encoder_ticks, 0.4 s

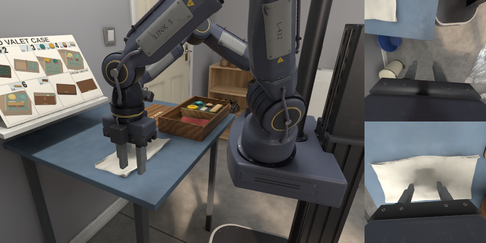R joints -31 71 6 66 -27 57 59, 501 120 35, 0 0 -100, -14 -99 0, 60. L joints 27 12 2 113 -25 49 -107, 358 384 142, 0 0 -100, -99 14 0, 40. Torso joints 538. Base. Camera 106 796 451, 28 -88 -39, -95 -31 1
1700,2857,2121,2803,1740,2699,2718,60,2352,2184,2073,3331,1763,2609,826,40,538,0,0,2048

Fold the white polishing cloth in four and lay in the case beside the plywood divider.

1706,2888,2113,2790,1736,2680,2714,60,2352,2184,2074,3331,1763,2609,827,40,538,0,0,2048
